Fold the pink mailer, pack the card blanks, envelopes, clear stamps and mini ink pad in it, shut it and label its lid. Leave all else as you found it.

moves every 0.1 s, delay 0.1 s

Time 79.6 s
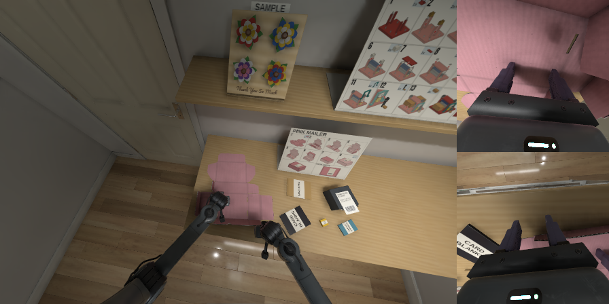C564 R542727243500600499400500504050e581642167 L488734284501599516400500504070e435652207 E500563

R505502538
R502502498 L501500500500500500500
hold
hold
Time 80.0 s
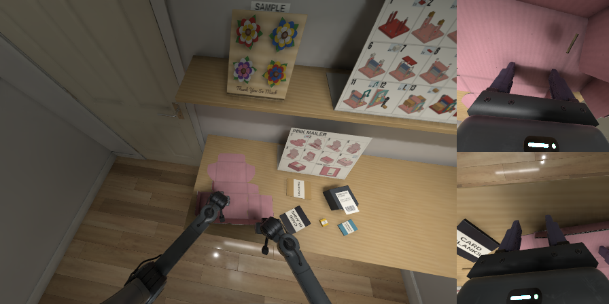C564 R543727247500600499400500504050e578644170 L488734284500599516400500504070e435652207 E500563

hold
hold
R500502496500499500500 L499503500501500500500
R501503492 L499506500
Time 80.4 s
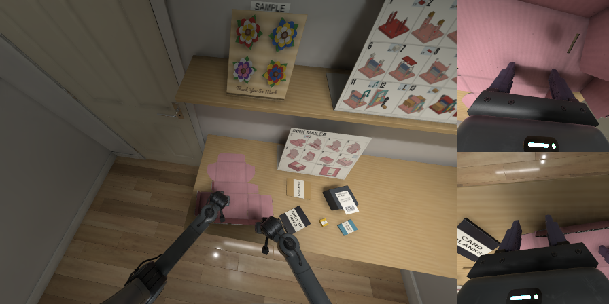C564 R543727247500600499400500504050e578644170 L488734284501599516400500504070e435652207 E500563

R502506494 L499509500
R501508499501500500500 L499511500501499500500
L498512499
R502502499
